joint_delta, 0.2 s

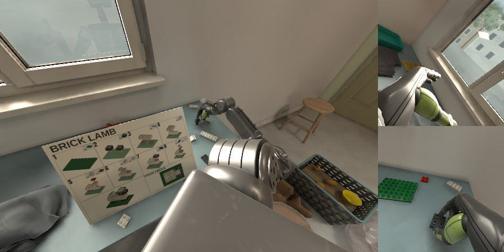R joints -32 39 56 107 58 -67 28, 305 -588 779, 30 28 -91, 68 -73 0, 13, tips 15 26 124, 16 66 125, 6 44 69, -10 40 61, -21 40 55. L joints 29 31 2 134 32 -71 100, 509 202 1088, 62 -77 -12, -78 -63 -2, 96, tips 15 12 123, 21 -106 124, 4 -106 125, -13 -107 122, -28 -104 102. Torso joints 312. Head -59 44. Camera 62 -72 1284, 37 -62 -70, -86 -52 0

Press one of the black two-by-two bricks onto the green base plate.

R531552451502495494545487t504536485i506465484m500500498r500500498l500500499
